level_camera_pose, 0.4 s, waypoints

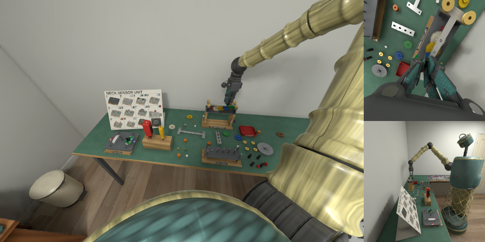R 319 479 699, 0 100 -1, -4 1 100, 9. Base. Head -24 44. Camera 726, 0 70 72, 100 1 0
R580620425500600499496501600009 B500500500 E500500

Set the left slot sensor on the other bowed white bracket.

R550619418500600499454501589000
